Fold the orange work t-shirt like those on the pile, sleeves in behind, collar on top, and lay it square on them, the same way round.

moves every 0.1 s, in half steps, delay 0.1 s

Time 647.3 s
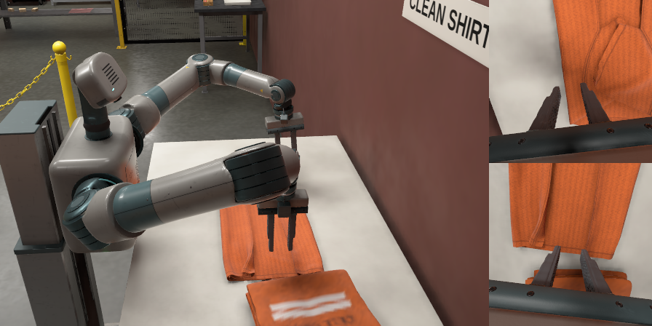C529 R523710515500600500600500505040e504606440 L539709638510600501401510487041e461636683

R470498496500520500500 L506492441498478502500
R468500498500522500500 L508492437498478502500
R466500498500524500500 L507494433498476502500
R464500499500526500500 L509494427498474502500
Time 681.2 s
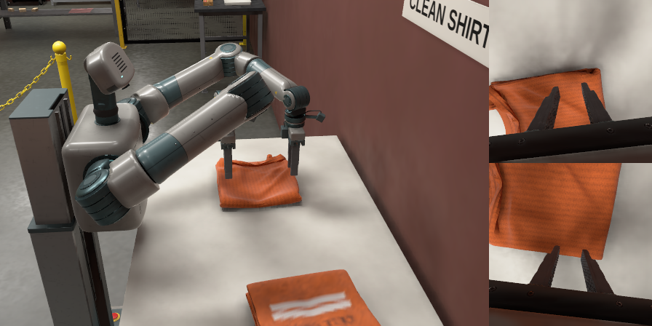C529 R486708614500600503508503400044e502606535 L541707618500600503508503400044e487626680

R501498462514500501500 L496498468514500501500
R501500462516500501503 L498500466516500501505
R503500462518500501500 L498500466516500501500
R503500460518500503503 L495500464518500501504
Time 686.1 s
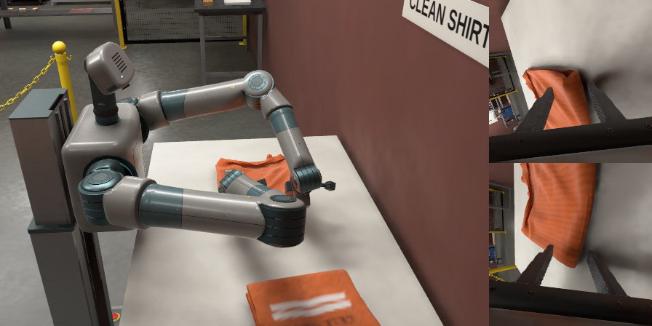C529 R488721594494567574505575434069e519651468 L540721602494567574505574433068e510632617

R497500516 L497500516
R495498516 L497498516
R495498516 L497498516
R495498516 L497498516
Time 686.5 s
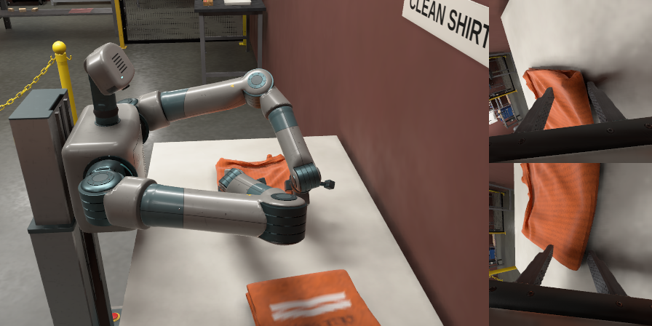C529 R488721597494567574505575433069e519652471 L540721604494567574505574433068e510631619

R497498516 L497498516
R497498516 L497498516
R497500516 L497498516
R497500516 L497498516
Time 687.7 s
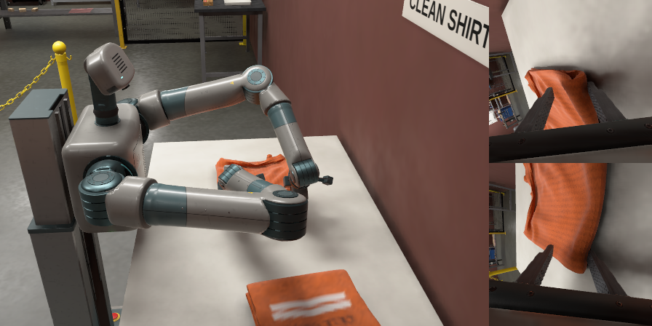C529 R488721602494567574505575433069e521654476 L539721610494567574505574433068e510630623

R498506498500498498481 L498506496500500498482
R498510496 L498508494
R498510494500498500490e498498500 L498510494500500500490
R498510494 L500510494
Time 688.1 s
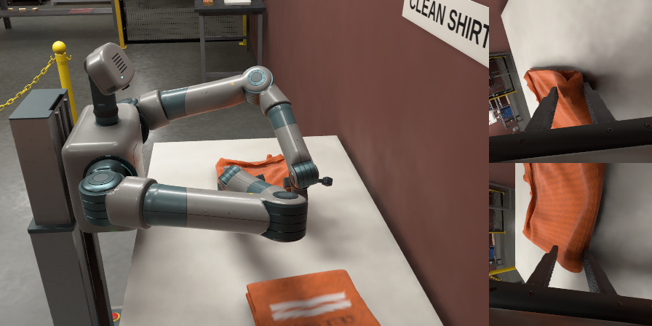C529 R488722602494567574506574434040e520655476 L539722609494567574506574433040e510631623

R500510494498500500490 L500510494500500500490
R500512494498500500491 L500510494
R500510496500500500490 L498510494500500500490
R498510496500500500490 L498508496500500500490
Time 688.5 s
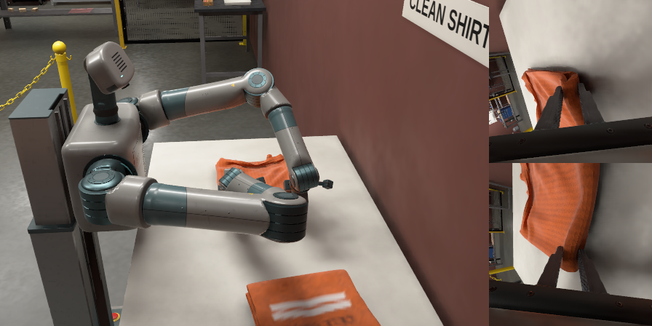C529 R488724601494567574506574433020e520655475 L540724608494567574506574433021e510632621

R498508496500500500494 L498508496500500500494
R498508496 L498506496
R498506496500500500491 L498506496500500500492
R498506496500500500493 L498506496500500500492
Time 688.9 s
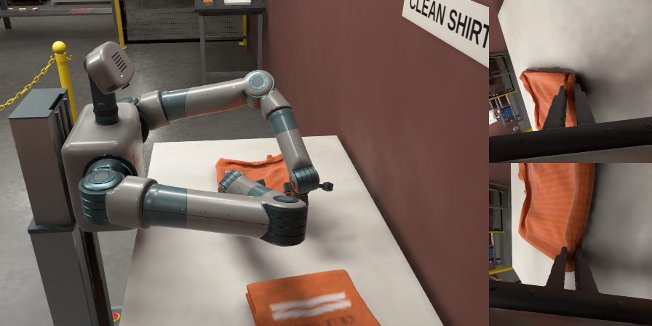C529 R488725600494567574506574433011e520657474 L540725607494567574506574433010e511633620

R498506496500500500494 L498506496500500500495
L498504498500500500495
R498502498
hold
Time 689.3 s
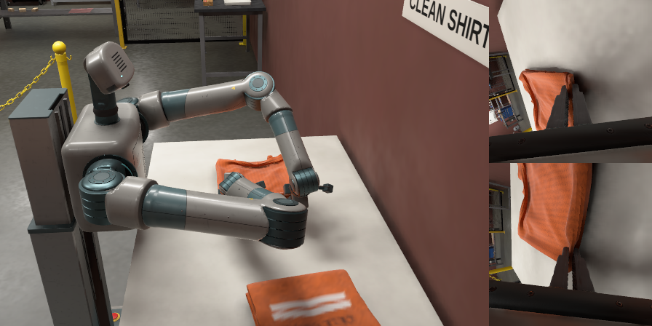C529 R488726600494567574506574433008e520658474 L540726607494566575506575434009e511634620

hold
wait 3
R498488502496500498500 L498488502494500498500
R498476504492500499500e506452522 L498476506490500499500e499492514
R496464506488500499500e504426534 L499464508486500499500e491470539
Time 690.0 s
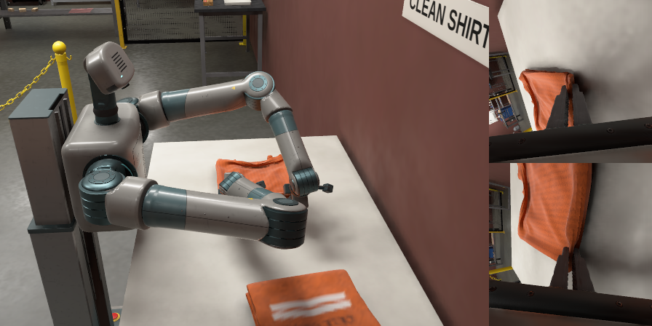C529 R488725599494567574506574433008e520657474 L540725607494567574506574433008e511634620

R497456508486500499500e503410540 L497456512486500499500e487462543
R495450510486500499500e499398544 L497448512484502499500
R497446508484500499500e493390547 L497446510484502499500
R497442508484500497500e487382547 L497444508482500499500
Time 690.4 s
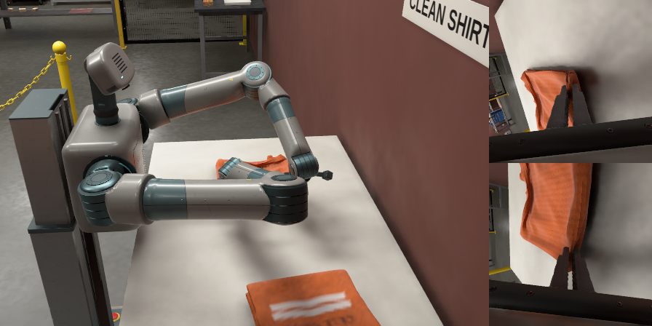C529 R488718601494573568506568427008e520641481 L539718609495574568506568427008e508626629

R497438508482500497500e479376550 L498440504480500499500
R496436506478500498500e471370550 L498438502478500498500
R496436504476500498500e463368551 L498436498476500498500
R496434502474500498500e457374551 L498436494474500498500
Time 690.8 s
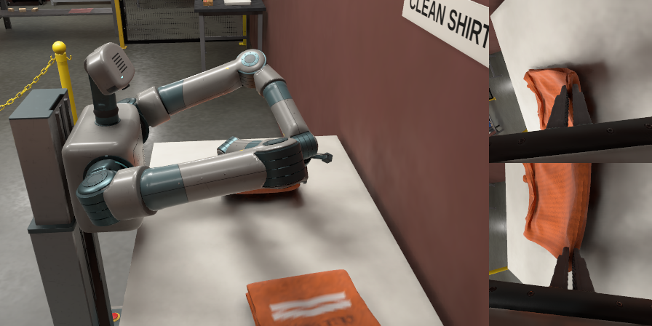C529 R488708602496580559507560420008e517621489 L540708609496581559506559419008e504618637

R496434502472500498500e457388547 L497436492474500498500
R498432500472500498500e459408543 L499434492472500498500
R496432500472500498500 L499434490472500498500
R496432498470500498500 L499434490470500498500
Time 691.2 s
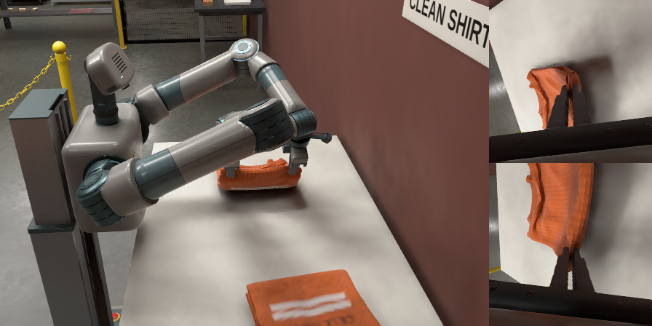C529 R488697602497588547507547412007e510604496 L540698608497589546507546411008e499612646

R494432496470500498500 L497436488472500498500
R496432494470500498500 L497436488472500498500
R495432492472500498500 L499436488472500498500
R497434490472500500500 L499438488472500498500
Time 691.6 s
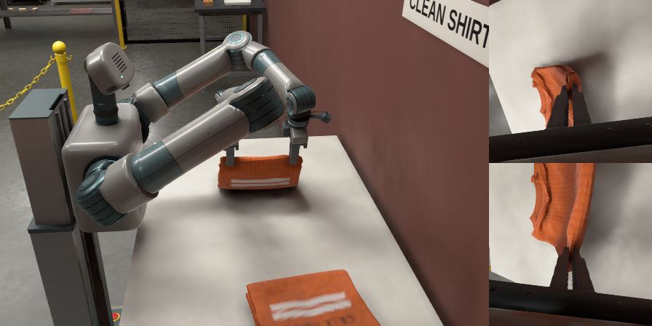C529 R488687602498595532508532406007e505596502 L539689606498595531507531405008e494609655

R497436490472500500500 L499438486472500498500
R497440488474500498500 L499440486474500498500
R497440486476500498500 L499444486476500500500
R497444484476500498500 L499446486478500500500
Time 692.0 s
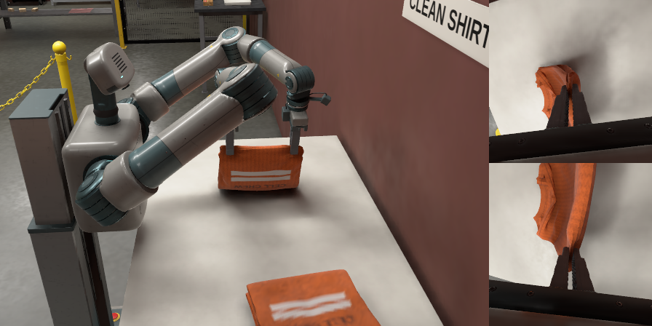C529 R488678601499598519508520402007e501592506 L540680605499598519508519402008e491608660

R497448484478500500500 L499450486478500500500
R497454484480500499500 L499452486480500497500
R499456486482500499500 L499456488480500497500
R499460486482500497500 L497460488482500497500
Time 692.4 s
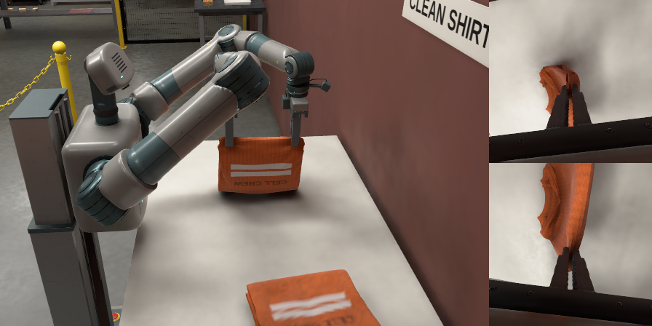C529 R488670599499600508508508401007e497587510 L540673603500600507508507401008e488607665

R497466488484500499500 L497466488486500499500
R497476490 L497476490490500499500
hold
L500494496
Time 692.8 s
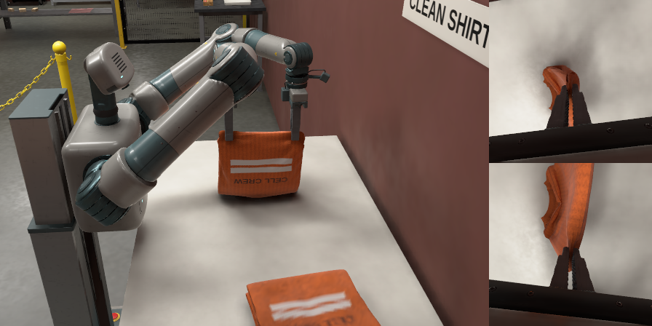C529 R488665597500600500508500400007e494584514 L540668602501600499508499400008e486607668

hold
hold
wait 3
R500498494 L498498494
L497498492
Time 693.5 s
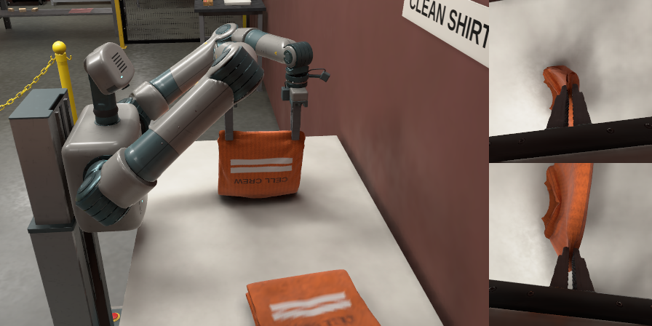C529 R488665597500600500508500400007e494584514 L540668602501600499508499400008e486607668

hold
hold
hold
L498498498
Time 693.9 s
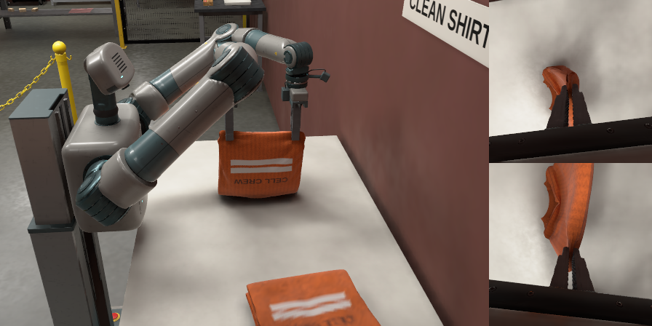C529 R488665597500600500508500400007e494584513 L540668601501600499508499400008e486606668

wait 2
R498496496 L498496498
R498488496e500490500 L498488498e502488494
R498476498e500476500 L498474498e502474494
R498460498e500460502 L498458496e504460496
R496444498e502450502 L498444496e504450496
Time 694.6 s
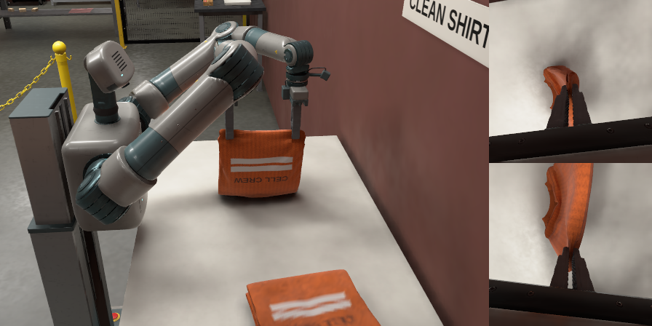C529 R488663597500600500508500400007e494583513 L540666601501600499508499400008e486605667

R496430498e500444500 L498432496e504442496
R498428498e500442500 L498430498e502440494
R498432496e502444500 L498432498e502444496
R498438496e502446500 L498438498e504446496
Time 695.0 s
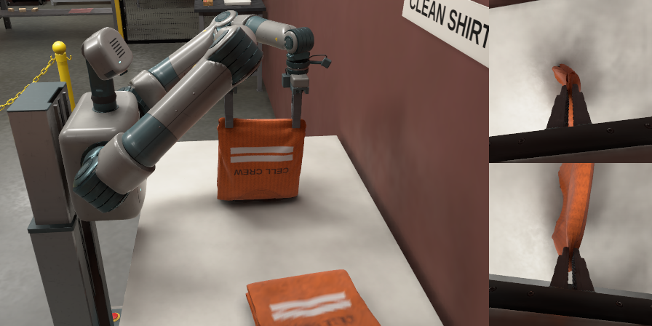C529 R488652597500600500508500400007e493571513 L540654601501600499508499400008e486593667

R498440496e504448500 L498440498e504448496
R498444498e504450502 L498444498e504448498
R498444498e504450502 L498444498e504448498
R498444498e504448502 L496444496e504448498
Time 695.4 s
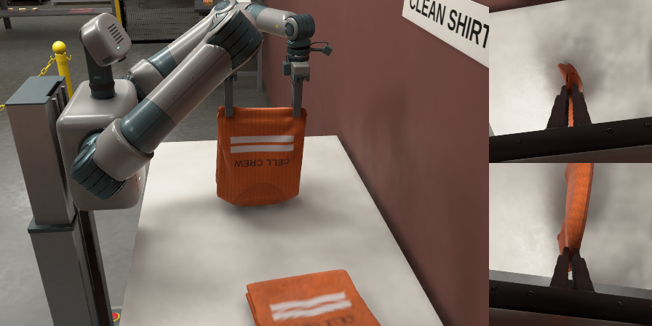C529 R488644597500600500508500400007e493565513 L540646601501600499508499400008e486587667

R498442498e504446502 L498440496e504448498
R498442496e504446502 L498440496e504446498
R498440496e504446500 L498440498e504446496
R498442496e504448500 L498442498e504448498
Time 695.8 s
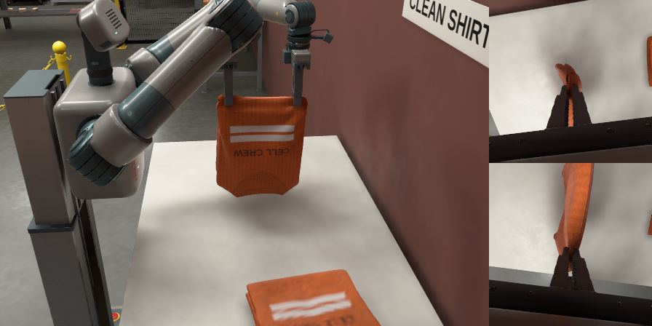C529 R488635597500600500508500400007e493556513 L540637601501600499508499400008e486578667

R498444498e504448502 L498444498e504448498
R496452498e506450504 L498452498e506452500
R496466498e506462504 L496464496e506462500
Re506480502
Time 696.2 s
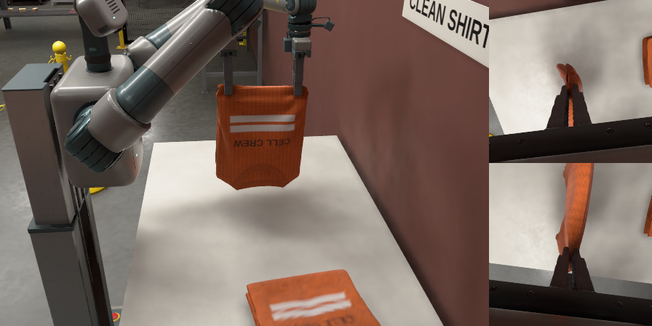C529 R488626597500600500508500400007e494545513 L540629601501600499508499400008e486567667

hold
hold
L500496498
hold
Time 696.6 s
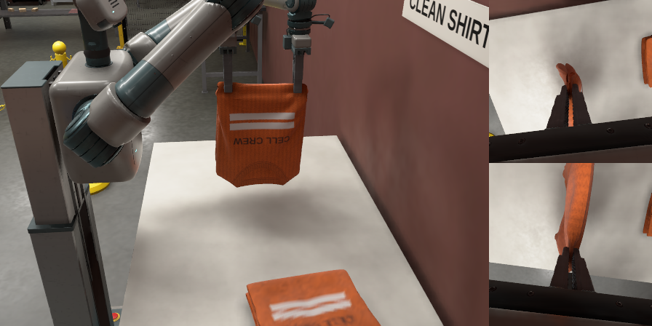C529 R488625597500600500508500400007e494544513 L540628601501600499508499400008e486566667

hold
R498496496
hold
hold
hold
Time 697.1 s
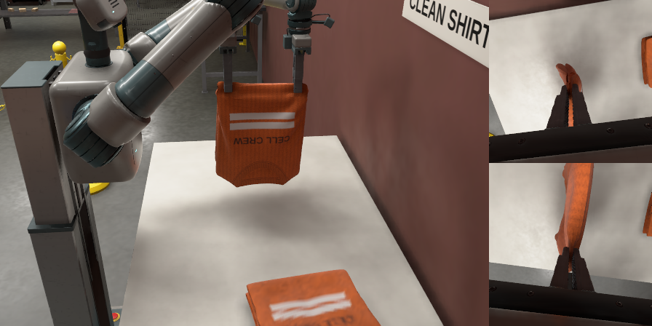C529 R488625597500600500508500400007e494544513 L540628601501600499508499400008e486566667

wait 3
B500493500
B500482500
B500469500
B500458500
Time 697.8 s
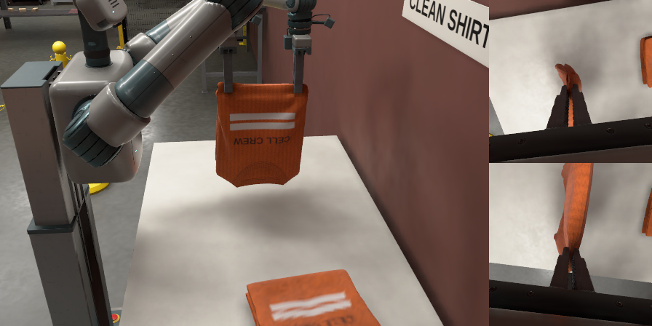C529 R488625593500600499508499400007e494544506 L540628598501600498508498400008e487566661

B500448499
B501441499
B501436500
B501433500
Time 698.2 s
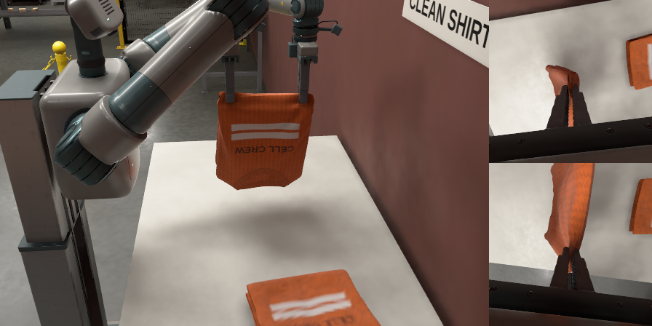C529 R490625572500600500507500400007e496544489 L542628577501600499507499400008e488566643

B500433500
B500436499
B500440499
B500447499
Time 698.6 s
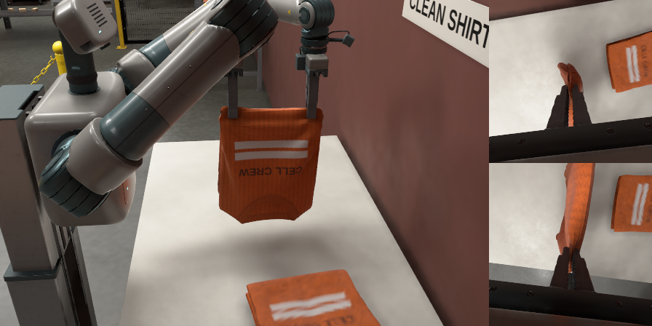C529 R493625545500600500508500400007e498544462 L545628549501600499507499400008e490566616

B500456500
B501467500
B501478500
L496498506498500500500
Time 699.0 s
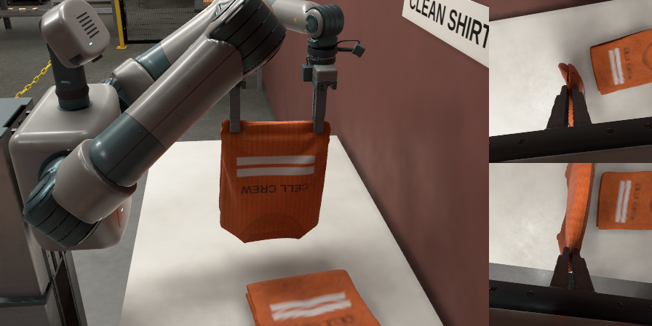C529 R494625525500600500507500400007e500544443 L546628529501600500507500400008e492566597

L496498506
hold
hold
hold
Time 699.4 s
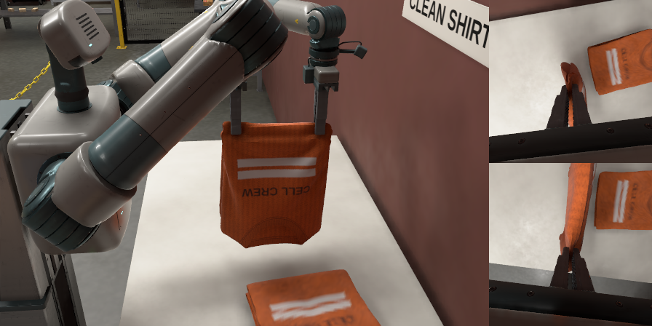C529 R495625524500600500507500400007e500544440 L546628528501600499507499400008e492566595

hold
hold
hold
hold
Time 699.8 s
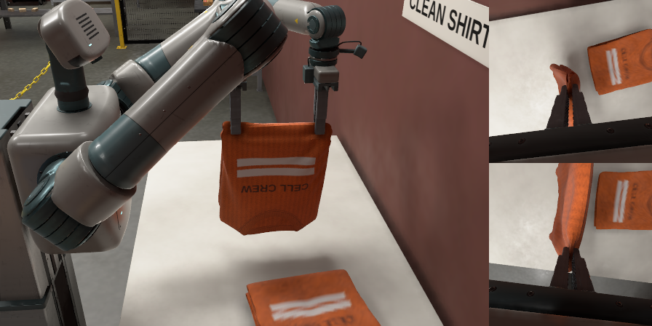C529 R495625523500600500507500400007e500544440 L546628528501600499507499400008e493566595

hold
hold
hold
hold
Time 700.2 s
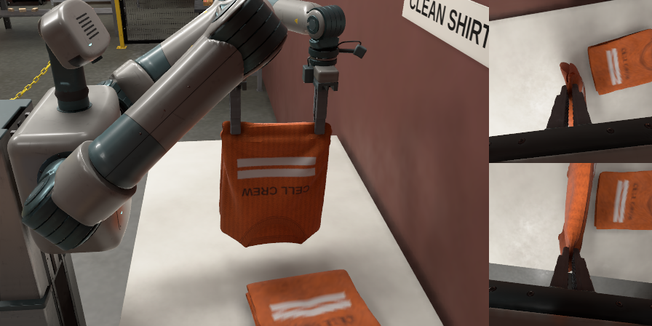C529 R495625524500600500507500400007e500544440 L546628528501600499507499400008e492566595

R498498496 L498498496
hold
hold
hold
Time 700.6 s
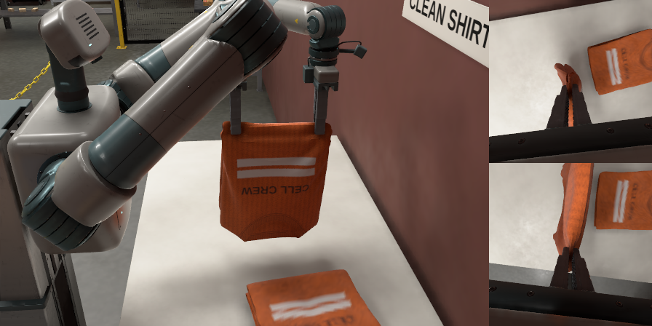C529 R495625524500600500507500400007e500544440 L546628528501600499507499400008e493566595

hold
hold
hold
hold
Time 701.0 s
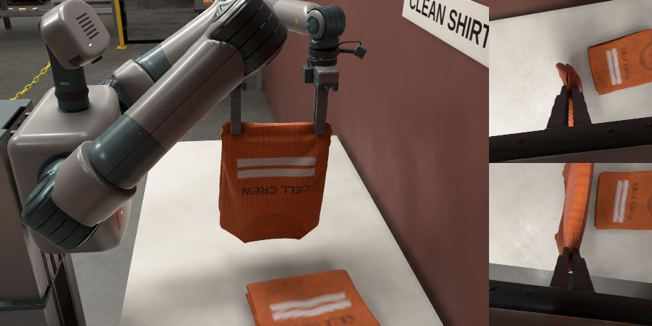C529 R495625524500600500507500400007e500544440 L546628528501600499507499400008e493566595

hold
hold
hold
hold
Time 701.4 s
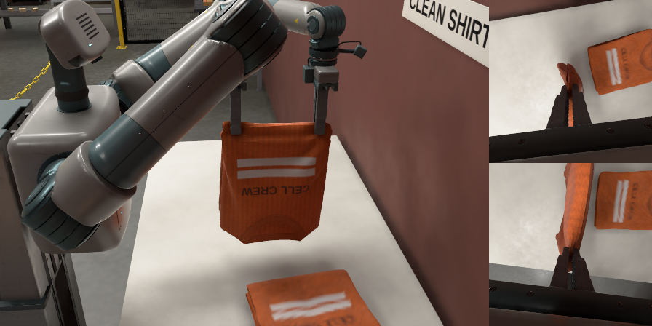C529 R495625524500600500507500400007e500544440 L546628528501600499507499400008e493566595

hold
hold
hold
hold
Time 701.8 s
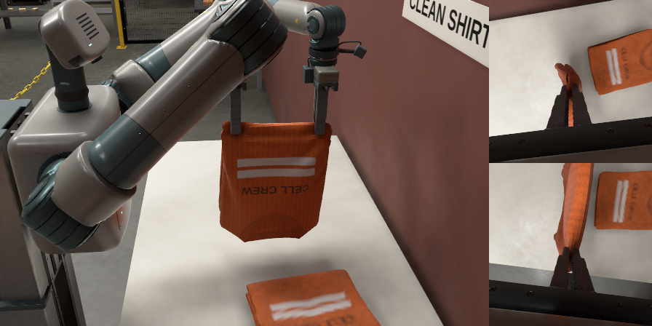C529 R495625524500600500507500400007e500544440 L546628528501600499507499400008e493566595

hold
hold
hold
R499496492 L499496492
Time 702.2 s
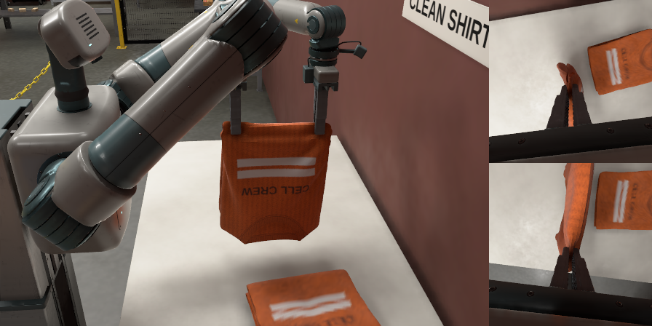C529 R495625524500600500507500400007e500544440 L546628528501600499507499400008e493566595

R501494484498500500500 L501494486498500500500
R504492476 L504492478
R506492470496498498500 L506490472496498498500
R507490463 L510488465496498498500
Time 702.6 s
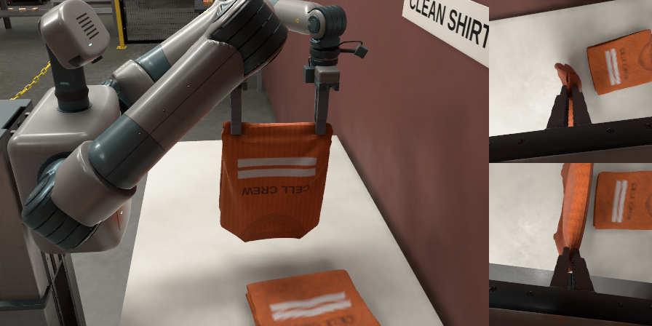C529 R495625522500600499507499400007e500544439 L547627527500600498507498400008e493566594

R509488459494498498500 L511486461494496498500
R511486453494498498500 L513484457494498498500
R514486447494498500500 L515484451492496499500
R516486443494496498500 L516482447492496499500
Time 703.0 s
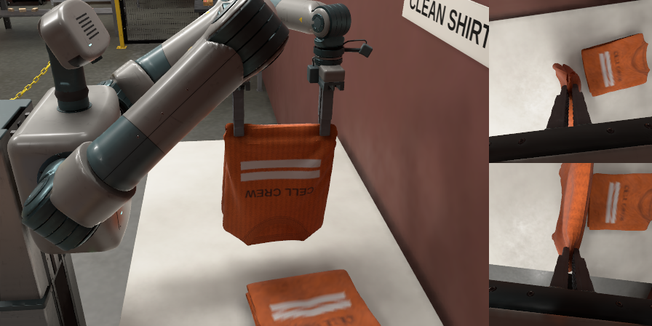C529 R497623516501600496509496400007e500543433 L549625520501600495509495401008e496565589

R518484437492496499500 L518482441492496499500
R517484433490496499500 L520484436492496499500
R519484428490496499500 L519484432490496497500
R519486423490496499500 L521486426490496497500
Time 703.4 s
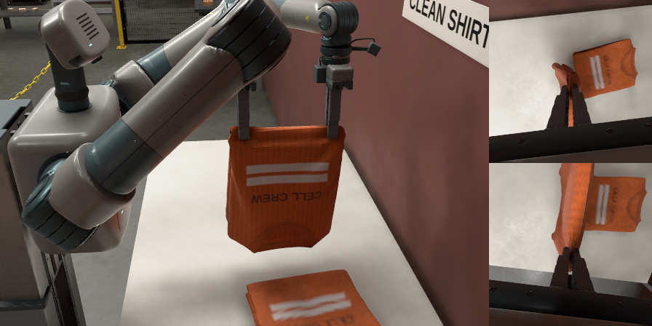C529 R500621506502600493511492401007e500542426 L553623512501600491511491401008e499565582

R520488418490496499500 L523488422488496497500
R522490414490496499500 L524492418488496497500
R524494410488496499500 L524496416486496497500
R526496408486496497500 L524498414486496497500
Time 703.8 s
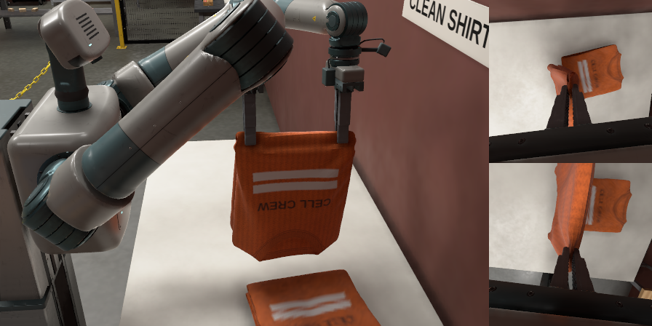C529 R504619495502599488513488401007e500542419 L556622501503599486513486402008e501565576

R526496406484496497500e494502446 L524498410484496497500
R525496404482496497500 L526496408484496497500
R525496402482498497500 L526496406482496497500
R527498400482498497500 L526498406482496497500e522516438
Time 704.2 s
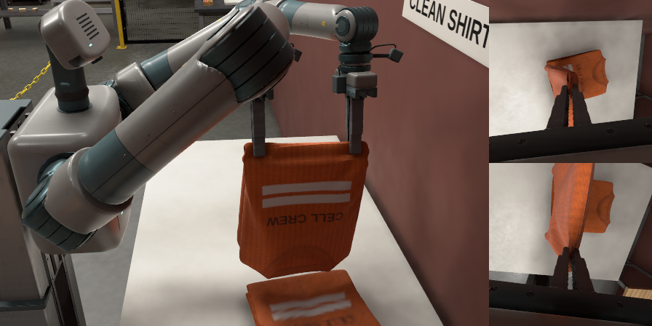C529 R508619480504598481514481403007e499543409 L561622487504598479515478404008e505567568

R527498400482498497500 L525498404482496495500
R527498398480496497500 L525498404482496495500
R527496398480496497500 L525498404482496495500
R525496400480496497500 L523498404482498497500
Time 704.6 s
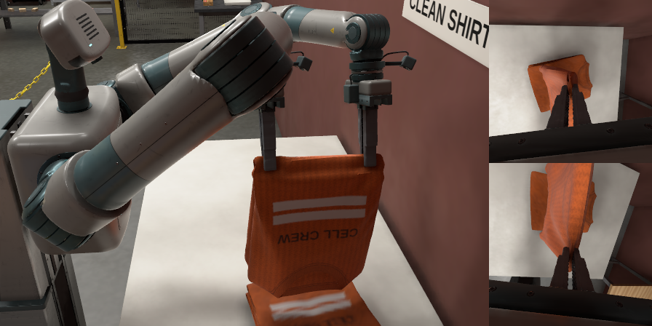C529 R513619464506596472515471405007e498544400 L565622472506595470516469406008e508569558

R525496400482496497500e490512447 L523498404482498497500
R523498402482496497500e482504449 L522498406482496497500
R523498404482496497500e469488456 L522498408484496495500
R522498406482498497500e469488460 L520496410484496495500
